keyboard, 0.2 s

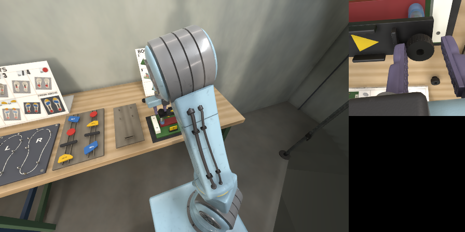R -54 465 486, 0 100 0, -89 0 -46, 35. Camera 1448, 0 73 69, 100 0 0

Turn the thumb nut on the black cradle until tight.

> q2 z6
